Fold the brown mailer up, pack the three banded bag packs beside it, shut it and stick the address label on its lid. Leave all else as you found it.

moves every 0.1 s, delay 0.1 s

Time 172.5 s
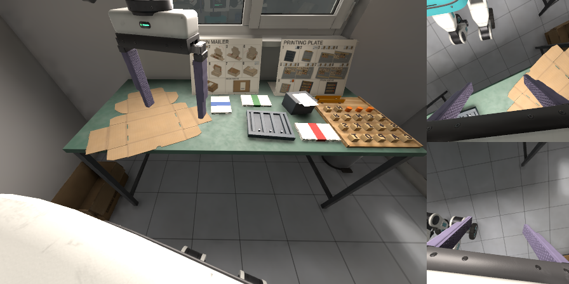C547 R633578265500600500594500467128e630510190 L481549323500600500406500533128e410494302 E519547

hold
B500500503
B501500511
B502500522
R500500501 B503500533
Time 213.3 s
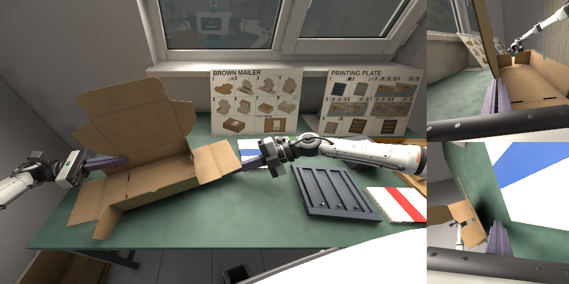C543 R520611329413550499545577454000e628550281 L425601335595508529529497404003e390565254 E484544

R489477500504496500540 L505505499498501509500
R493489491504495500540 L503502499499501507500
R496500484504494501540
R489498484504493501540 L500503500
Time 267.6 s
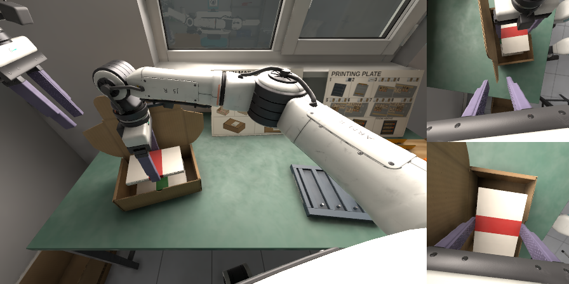C543 R458595322500600500527500404107e532532312 L411556330516598506528502404045e390508254 E484544

R500528501
R500523500
R500517500500500500511
R500509500
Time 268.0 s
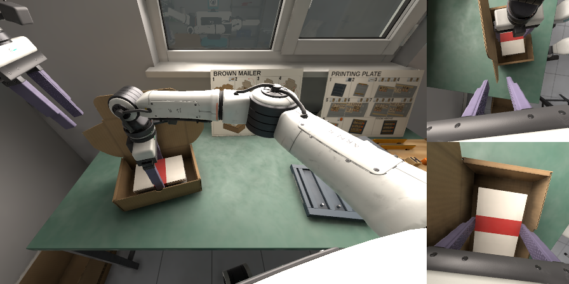C543 R457607323500600500527500404107e532538312 L411556330516598506528502404045e390508254 E484544

hold
hold
hold
hold
R500487499
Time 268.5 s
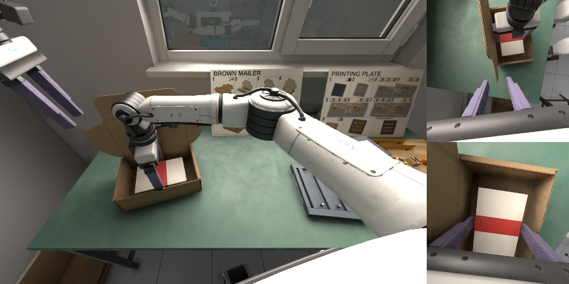C543 R457610323500600500527500404118e532539312 L411556330516598506528502404045e390508254 E484544

R501473499
R506459498
R514452498500500501500
R530459500499500504500
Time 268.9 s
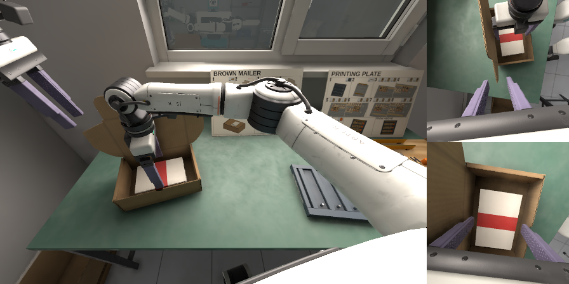C543 R459599322500600500527500404118e533534313 L411556330516598506528502404045e390508254 E484544

R545471502498500507460
R553478505497500509460
R553479509496500510460
R550478515496499511500
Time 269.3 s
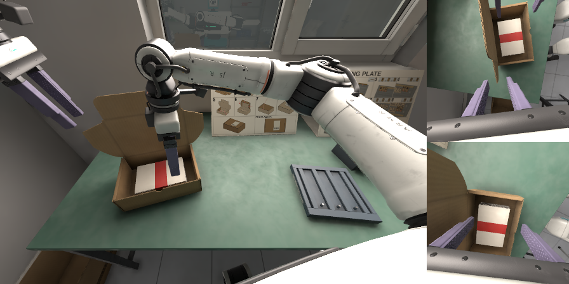C543 R476584323490599499527502404118e557529318 L411556330516598506528502404045e390508254 E484544

R547475522496499511460
R542474528496500511463
R535475534496500511500
R518480543496500511500
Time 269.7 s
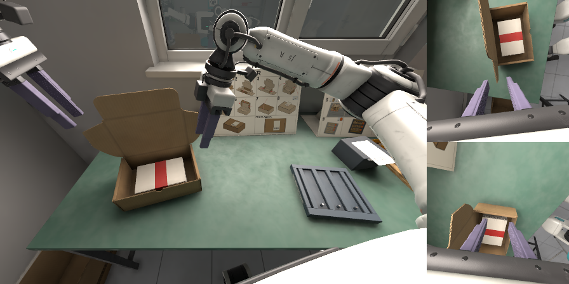C543 R497572332472596494527502404045e584531316 L411556330516598506528502404045e390509254 E484544

R501486549497500510500
R492492542498500508500
R491496530499500506500
R494498516
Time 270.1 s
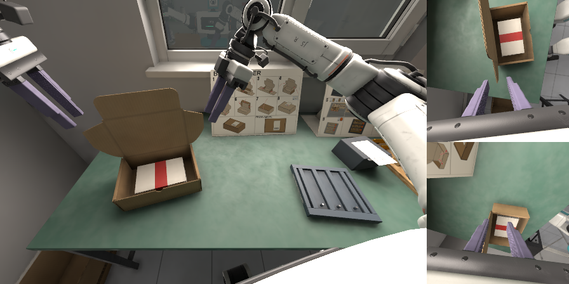C543 R500565351457590489528501404045e584532315 L411556330516598506528502404045e390508254 E484544

R497500505
R499501501
hold
hold
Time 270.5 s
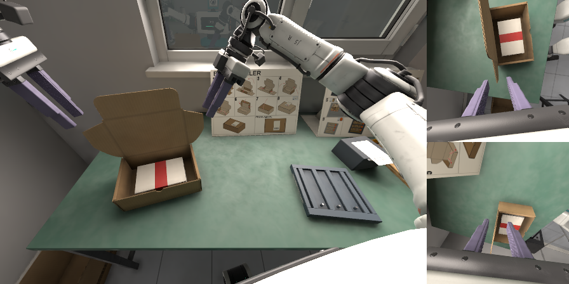C543 R499565355455588489528502404045e582532316 L411556330516598506528502404045e390508254 E484544

R500500500500500501500
R497506500499500500500 L501507502
R491517500498500499500 L502518506498500499500
R486524499498501499500 L502527507497501499500
